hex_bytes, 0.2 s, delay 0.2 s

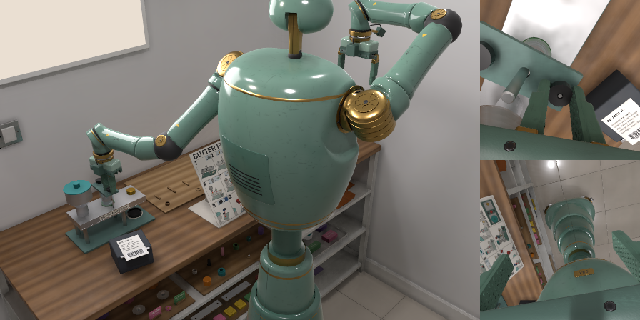R 361 531 1496, 0 100 0, 68 0 -74, 110. L -494 917 1471, 0 100 0, 85 0 -53, 23. Base. Camera 1113, -1 48 87, 100 3 0

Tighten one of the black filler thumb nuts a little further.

8008008008008008000008008008007FF7FD81FB0A800800800
